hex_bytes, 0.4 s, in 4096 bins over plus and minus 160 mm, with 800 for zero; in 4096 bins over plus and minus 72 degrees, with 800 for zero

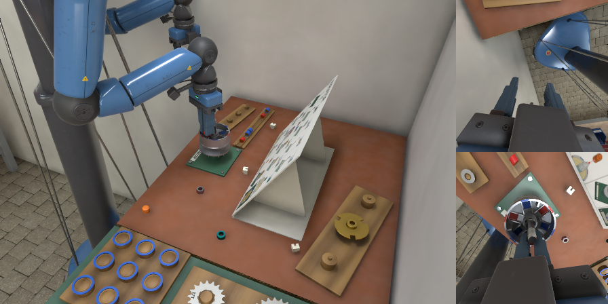R -52 587 851, 3 100 -5, 59 -5 -80, 12. L -134 529 1167, 2 100 0, -76 1 -65, 49. Base. Camera 704, 1 62 79, 100 -1 0

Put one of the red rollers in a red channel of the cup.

80480D85F7FE7FE7F3E5B8008008008008008007B4800800800
